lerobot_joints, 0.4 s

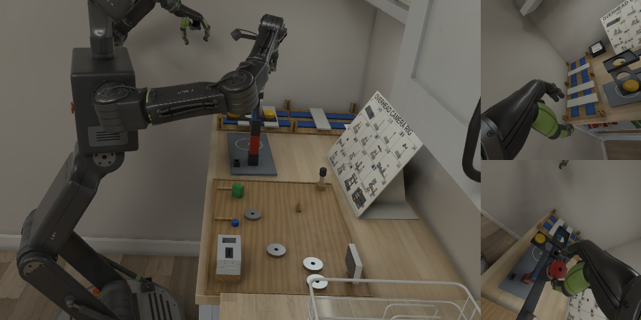R joints 102 21 -74 76 106 -79 -17, 508 7 1191, 1 -5 -100, 23 97 -4, 35, tips 15 22 124, 24 72 125, 7 71 125, -10 40 63, -21 39 56. L joints 109 86 -60 123 87 -95 39, 373 379 1247, 17 2 -99, -98 -8 -17, 60, tips 15 -10 124, 24 -84 126, 6 -85 126, -10 -40 66, -21 -39 59. Torso joints 451. Base. Camera 5 -1378 1667, 28 84 -46, 96 -28 5
{"right_j1.pos": 102.0, "right_j2.pos": 20.6, "right_j3.pos": -73.7, "right_j4.pos": 76.4, "right_j5.pos": 105.9, "right_j6.pos": -78.8, "right_j7.pos": -17.4, "right_grip.pos": 36, "right_thumb_x.pos": 14.5, "right_thumb_y.pos": 21.9, "right_thumb_z.pos": 124.1, "right_index_x.pos": 24.4, "right_index_y.pos": 71.7, "right_index_z.pos": 125.4, "right_middle_x.pos": 6.7, "right_middle_y.pos": 71.3, "right_middle_z.pos": 125.3, "right_ring_x.pos": -9.7, "right_ring_y.pos": 39.8, "right_ring_z.pos": 62.7, "right_little_x.pos": -21.0, "right_little_y.pos": 39.1, "right_little_z.pos": 56.3, "left_j1.pos": 108.9, "left_j2.pos": 86.1, "left_j3.pos": -59.8, "left_j4.pos": 122.6, "left_j5.pos": 86.7, "left_j6.pos": -95.0, "left_j7.pos": 38.7, "left_grip.pos": 62, "left_thumb_x.pos": 15.2, "left_thumb_y.pos": -9.7, "left_thumb_z.pos": 124.5, "left_index_x.pos": 24.1, "left_index_y.pos": -84.2, "left_index_z.pos": 125.9, "left_middle_x.pos": 6.0, "left_middle_y.pos": -84.7, "left_middle_z.pos": 125.8, "left_ring_x.pos": -9.6, "left_ring_y.pos": -39.9, "left_ring_z.pos": 65.9, "left_little_x.pos": -21.1, "left_little_y.pos": -38.8, "left_little_z.pos": 59.3, "t1.pos": 451.0, "forward.pos": 0.0, "left.pos": 0.0, "turn_left.pos": 0.0}

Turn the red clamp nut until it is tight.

{"right_j1.pos": 111.1, "right_j2.pos": 21.9, "right_j3.pos": -84.5, "right_j4.pos": 92.3, "right_j5.pos": 84.1, "right_j6.pos": -76.9, "right_j7.pos": 43.6, "right_grip.pos": 20, "right_thumb_x.pos": 16.8, "right_thumb_y.pos": 37.8, "right_thumb_z.pos": 121.0, "right_index_x.pos": 23.0, "right_index_y.pos": 61.3, "right_index_z.pos": 123.4, "right_middle_x.pos": 6.4, "right_middle_y.pos": 61.7, "right_middle_z.pos": 122.5, "right_ring_x.pos": -9.7, "right_ring_y.pos": 39.9, "right_ring_z.pos": 58.7, "right_little_x.pos": -20.7, "right_little_y.pos": 39.5, "right_little_z.pos": 53.5, "left_j1.pos": 108.8, "left_j2.pos": 86.2, "left_j3.pos": -59.9, "left_j4.pos": 122.5, "left_j5.pos": 86.7, "left_j6.pos": -94.8, "left_j7.pos": 38.5, "left_grip.pos": 62, "left_thumb_x.pos": 15.1, "left_thumb_y.pos": -9.9, "left_thumb_z.pos": 124.5, "left_index_x.pos": 24.1, "left_index_y.pos": -84.6, "left_index_z.pos": 125.8, "left_middle_x.pos": 5.9, "left_middle_y.pos": -85.2, "left_middle_z.pos": 125.8, "left_ring_x.pos": -9.6, "left_ring_y.pos": -40.3, "left_ring_z.pos": 65.8, "left_little_x.pos": -20.9, "left_little_y.pos": -39.0, "left_little_z.pos": 58.6, "t1.pos": 451.1, "forward.pos": 0.1, "left.pos": -0.1, "turn_left.pos": 0.0}
